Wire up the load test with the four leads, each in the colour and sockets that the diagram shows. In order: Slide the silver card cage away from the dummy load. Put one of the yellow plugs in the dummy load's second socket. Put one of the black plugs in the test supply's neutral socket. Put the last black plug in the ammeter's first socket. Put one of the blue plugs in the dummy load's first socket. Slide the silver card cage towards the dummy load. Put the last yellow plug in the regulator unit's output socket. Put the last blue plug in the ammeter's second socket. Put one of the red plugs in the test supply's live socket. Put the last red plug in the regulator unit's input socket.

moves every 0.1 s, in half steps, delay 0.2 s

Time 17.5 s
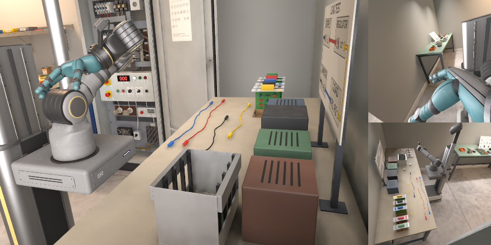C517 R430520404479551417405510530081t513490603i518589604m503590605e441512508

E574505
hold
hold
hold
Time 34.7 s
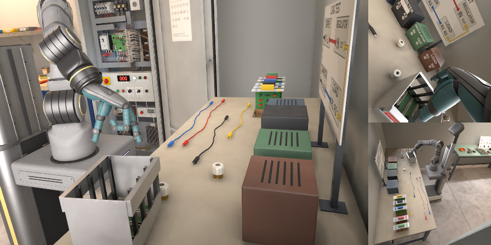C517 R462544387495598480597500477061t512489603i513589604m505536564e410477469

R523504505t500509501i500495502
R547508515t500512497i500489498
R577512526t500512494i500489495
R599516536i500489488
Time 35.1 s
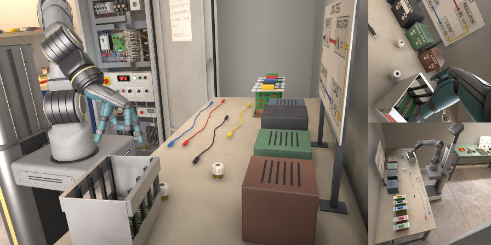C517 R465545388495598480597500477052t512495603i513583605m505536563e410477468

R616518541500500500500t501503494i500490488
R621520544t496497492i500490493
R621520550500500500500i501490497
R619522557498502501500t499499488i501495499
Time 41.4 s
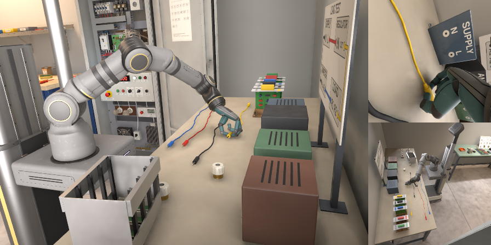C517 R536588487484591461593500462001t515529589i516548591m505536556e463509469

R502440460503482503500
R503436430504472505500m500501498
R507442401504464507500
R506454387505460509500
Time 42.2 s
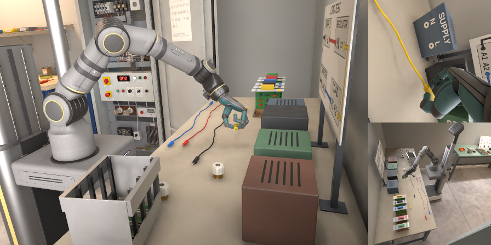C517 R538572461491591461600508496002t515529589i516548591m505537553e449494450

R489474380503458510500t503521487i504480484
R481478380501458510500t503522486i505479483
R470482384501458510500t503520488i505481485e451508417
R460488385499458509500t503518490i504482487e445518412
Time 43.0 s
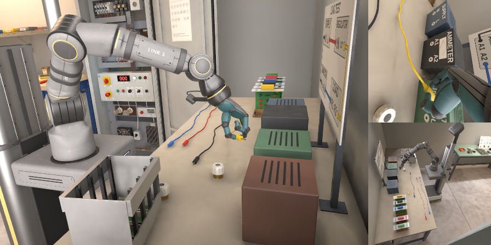C517 R528566419502591460587518546002t514529589i516548591m505538552e431496422

R436500390497458509500
R436500390497458511500
R436502390495456512500
R437504392495456510500e470554457
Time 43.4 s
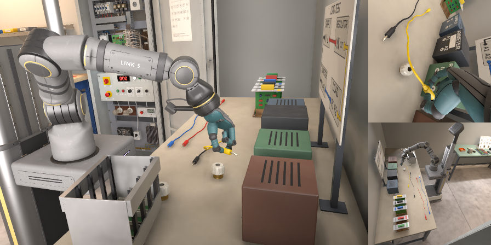C517 R517566399507591459571524566002t514529589i519548591m505538552e421503410

R446514395494458508500t503511495i499489492m500500501e484556461
R457528403494458508500t503513494i500486491
R478544410494460508500t504516492i501484489
R497554423494464506500t503513494i501487491
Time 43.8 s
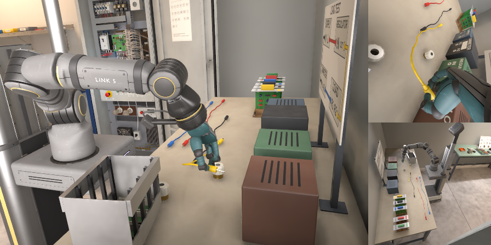C517 R507568380514590459550529582002t514529589i517548591m505538553e417513403

R519548446493474504500t502511496i502489493m500500499
R529536466494482502500
R524518484t502511495
Rt502510495i502490493
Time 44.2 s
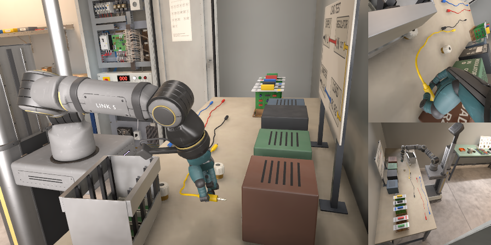C517 R509576369518590459533533588002t515528590i516548591m505538552e425523401

Rm500500501
Rt501510496
hold
hold
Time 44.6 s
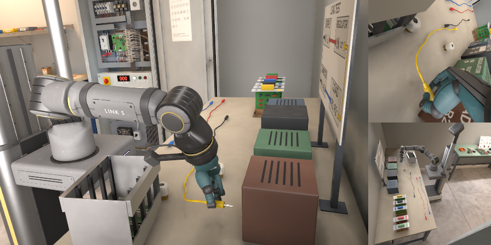C517 R510577368519589459532534589002t516528590i515548591m505538553e427524401

hold
hold
R501500502
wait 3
R506498498501496504500
R511498496502494506500
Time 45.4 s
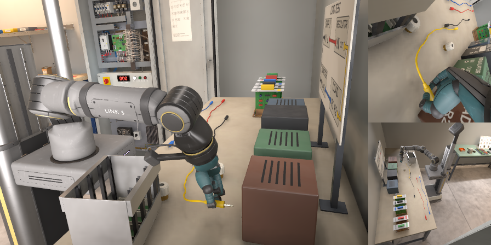C517 R510577369519589459532534589003t516528590i516548591m505538553e427524401

R515498493503492510500
R517498493503492510500
R517498493502492508500
R519500494500494506500
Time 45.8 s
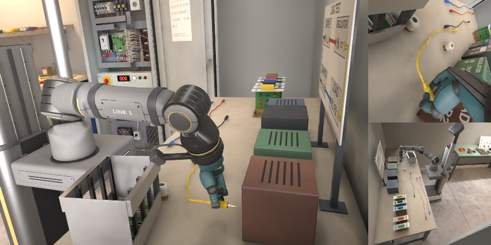C517 R512577368517591461526534590003t516528590i516548591m505538553e435526404

R519500494
R517500495
hold
hold
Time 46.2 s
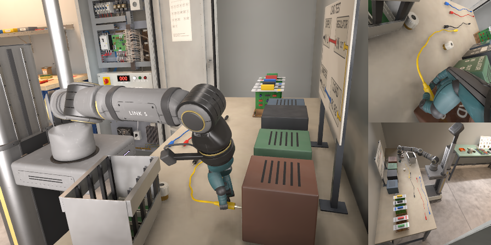C517 R516577367515591462523534591003t516528590i516548591m505538553e444530408

hold
hold
R508498498
R510500497t500512494i503488492e557528543
Rt500515492i503486490e553528542
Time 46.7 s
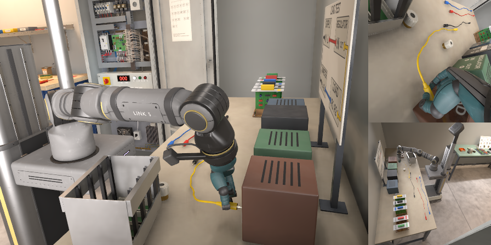C517 R516577366515591462523534591003t516528590i516548591m505538553e446531410

Rt500517491i504484489
Rt500519489i504482486
R503500501t501521488i505480485
Rt501522487i505479483
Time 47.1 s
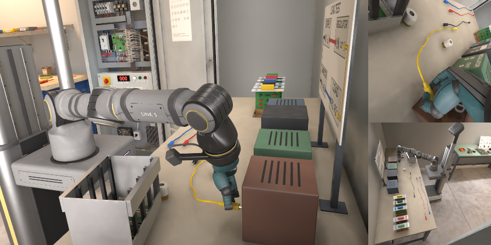C517 R517577366515591462523534591002t517529589i516548591m505538553e453535415

hold
R504498499494500502500e477484480
R503498501489500504500e453466463
R501498504483498505500
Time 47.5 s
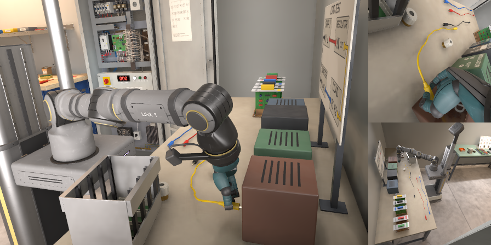C517 R517577366515591462523535591001t517529590i516548591m505538553e452534414

R497500505479498507500
R497502505478500509500
R497500505478500509500
R499500504480500509500
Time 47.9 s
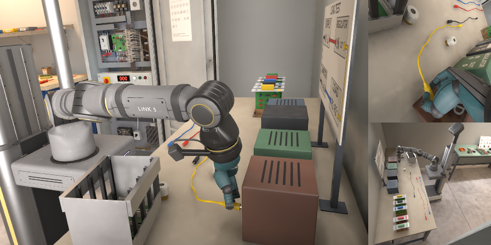C517 R517577366512587452521545587001t516529590i516548591m505538553e444528409

R497500503483500505500
hold
hold
hold
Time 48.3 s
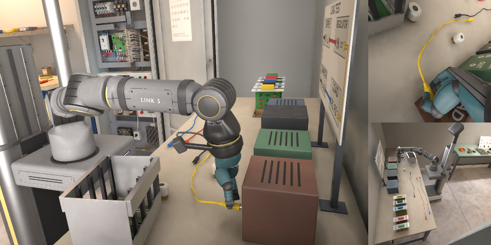C517 R517577366508581442519556581001t516529590i515548591m505538553e442524409

hold
R506498500
R514498498
R520500496
R522500495
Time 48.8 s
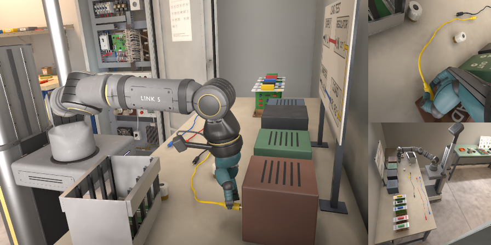C517 R517577365508581441519557580001t516529590i516548591m505538553e444525409

R520500496
hold
Rt500521485i504480484
R513500500500500500500
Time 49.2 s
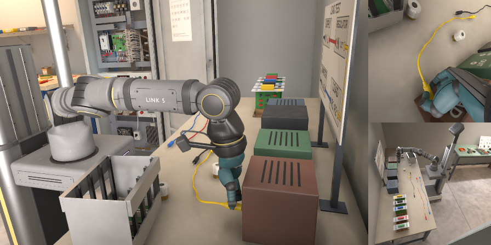C517 R519577365508581441519557580001t518530590i516548591m505538553e447527411

hold
hold
R511500501t499516490i503483488
R507500502t500506497i501493497
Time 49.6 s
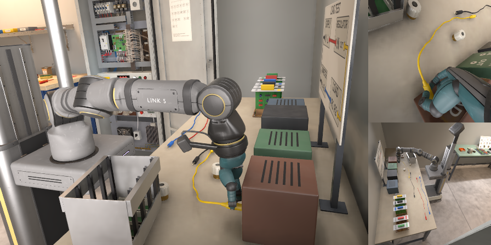C517 R519577365508581441518557580001t519530589i516548591m505538553e448528412

R498500507t500499500i500500501
R484500509t499499500i500501500
R471498513t499499500i500502500
R465496515t500499499i500502499
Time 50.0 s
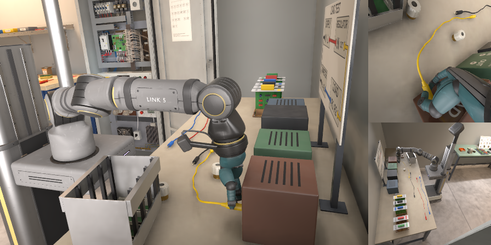C517 R518577365508580441519557580005t519527590i516549592m505538553e445525410

R474496512t499496499i499506499m500499501
Rt497496500i499505500m500499504
Rt497498501i499504500m500500505
Rt497500501m500500505
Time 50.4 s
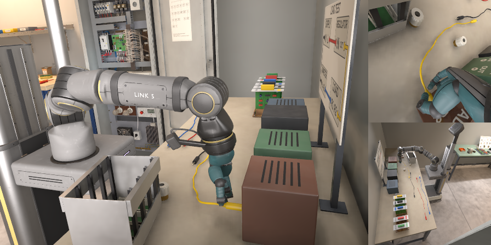C517 R514577367508580441519557580010t518523589i515554591m505537554e438521407

Ri499501500m500500505
Rt499502500i500498500m500499505
Rt499505500i500496500m500499503
Rt500505500i501496500
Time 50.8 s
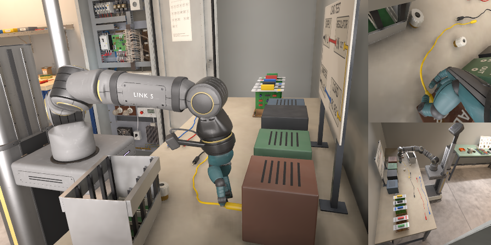C517 R514577367508581441519557580010t515523590i515555591m505537561e438521407

Ri500495500
Ri500495500
Rt500501500i500495500
Rt500496500i501495500
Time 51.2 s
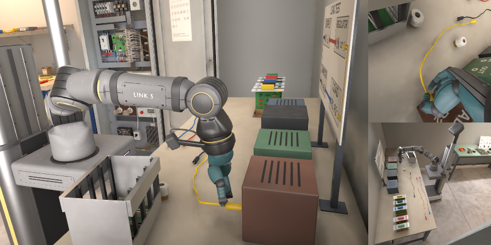C517 R514577367508581441519557580003t515528590i515550592m505536562e438521407

Ri501495500
Ri501495500
Rt501507498i501496497m500500499
Rt501516493i502490491m500500498
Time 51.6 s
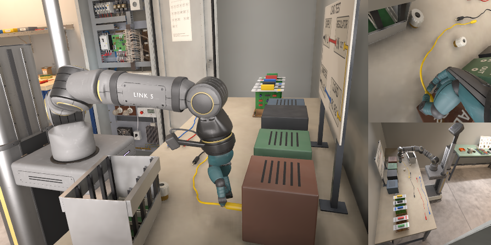C517 R514577367508581441519557580003t515525590i516544592m505536562e438521407

Rt503523487i504484485m500500497
Rt503523485i504481483m500500497
R505500496t503525484i505479482m500500497
R511500494t503525482m500500497
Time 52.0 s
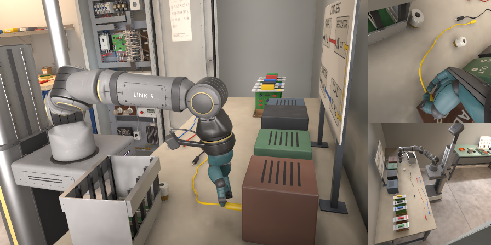C517 R514577367508581441519557580000t516529591i516543591m505536559e438521407

R517498493i505479482
R520498491m500500497
hold
hold
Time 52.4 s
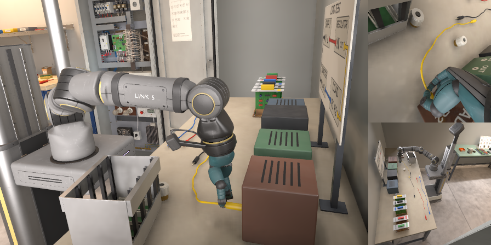C517 R514577367507581442519557580000t518532589i516544592m505537556e440522408

R512498498t501522484i505478480m500501498
hold
hold
R503498503
R495498506
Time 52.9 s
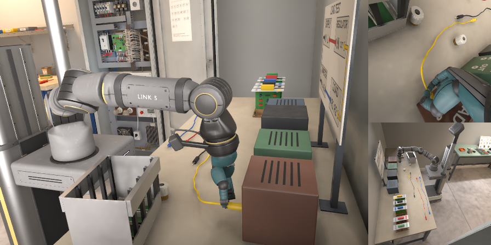C517 R515577366507581441518557580000t518532589i516544592m505538553e441523408

R495498506
hold
hold
hold
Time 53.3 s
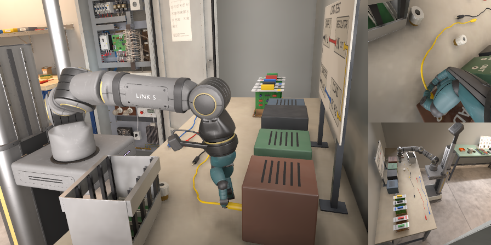C517 R515577366508581441519557580000t517532589i516544592m505538553e439522408

R497496505t501520487i505480483
R498492507t499508495i502493493m500499504
R497480518500502500500t498494501i499509499m500499505
R498466534503506501500t497489500i498516499m500499508
R502454566507514502500t498487500i498516500
R507458590510524505500t499491501i499509501
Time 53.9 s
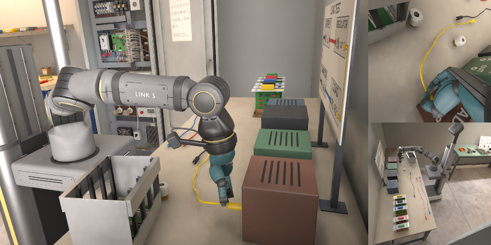C517 R514574369507581442520556580005t515527590i515552591m505536558e438519408

R513474609514532506500t500497500
R518490616517536507500i500499500
R519500620517538507500i500499500e514484517
R521504619517540507500
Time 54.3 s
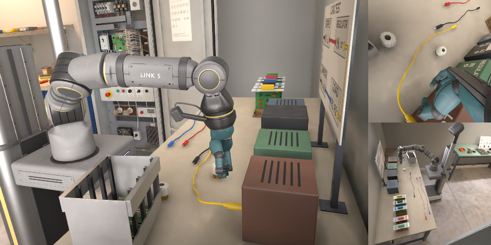C517 R516569387494585448532551580017t514519590i514560591m505536562e438513411

R521506619518540505500
R521506619520540504500
R519504620520540504500
R519502620520540502500
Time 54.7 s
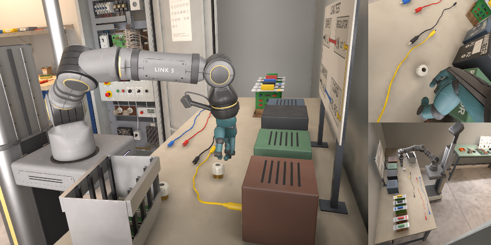C517 R519570409480590461550544575016t514519590i514560591m505536562e441510415

R519502620519540500500e512488517
R518502618518540498500
R518502618518540498500
R518500618520540498500
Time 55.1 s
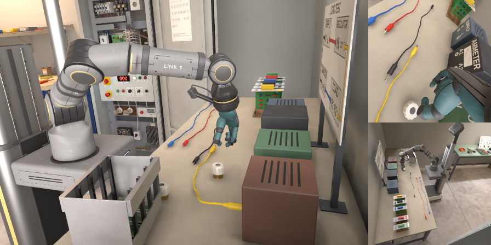C517 R522571432471593477567537565016t514519590i514560591m505536562e443507419

R518500618520540498500
R518500616520540496500
R517500614517540495500
R517502612517540493500e507478536
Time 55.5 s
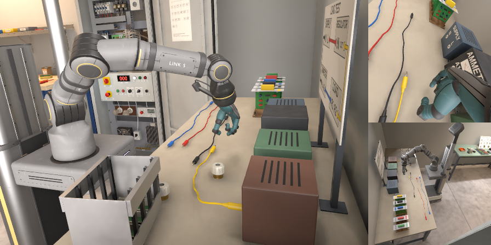C517 R526571454469595496582529550016t514519590i514560591m505536562e445504424

R515502615516540491500e508478539
R515502615516540491500
R515502613515540489500
R515504613515540489500
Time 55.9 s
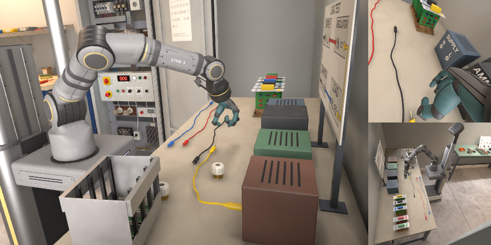C517 R529572475474596512593521530016t514519590i514560591m505536562e447500431

R514506611513540489500
R514508611513542489500
R513510609513542488500
R513512607512542486500
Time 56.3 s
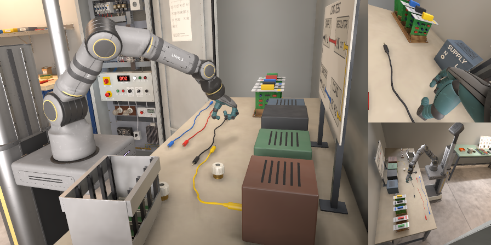C517 R532573496485596525599514508016t514519590i514560591m505536562e449495446

R513512607510540486500
R513512607510540486500e499502616
R512510605510540486500e498512612
R510512598508538487500e496520602
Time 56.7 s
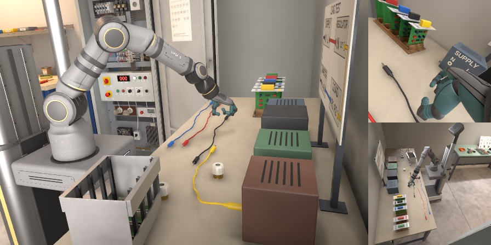C517 R535576516500594534598506483016t514519590i514560591m505536562e450493466

R506510580507532489500
R504506560505524490500
R504504532
hold
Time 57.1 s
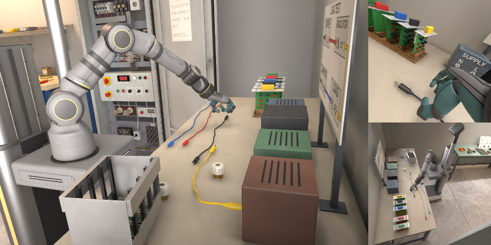C517 R537578531513592537593501464016t514519590i514560591m505536562e449497481

R501500502502502499500
hold
hold
R507506510500498500500
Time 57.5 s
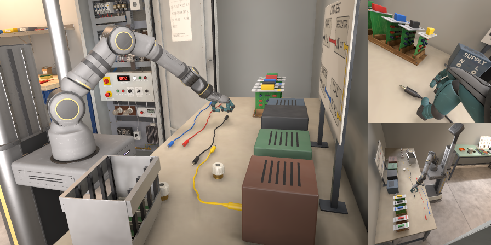C517 R537578533516592537592500462016t514519590i514560591m505536562e449497483

R517516526
R523532541500496500500
R525542545500496500500
R518546532500496500500
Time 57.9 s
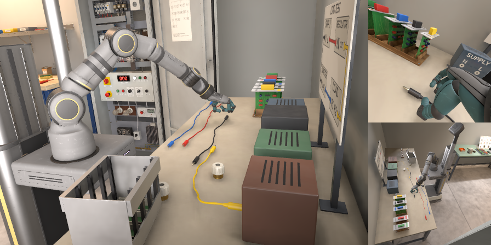C517 R539581537515592537593500463016t514519590i514560591m505536562e452501485

R509542516
R503526503
R500510500
Rm500501501
